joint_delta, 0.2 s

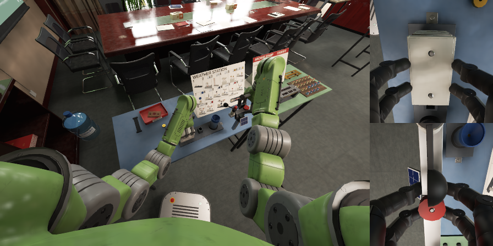R joints 10 20 73 19 121 147 81, 596 -287 273, -1 0 -100, 86 51 -1, 16, tips 18 -15 145, 18 17 145, -18 17 145, -18 -16 145. L joints -20 15 21 78 118 150 -12, 521 40 116, 0 0 -100, 86 50 0, 51, tips 19 33 146, 18 -35 146, -18 -34 146, -18 33 146. Torso joints 753. Base. Camera 107 6 808, 56 6 -83, 10 -99 0

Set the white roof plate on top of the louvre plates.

R500500502499499501499485t500538475i499447454m499448458r499551456 L500505481504522474522485t500487497i500520495m500520495r500480495 B500500500
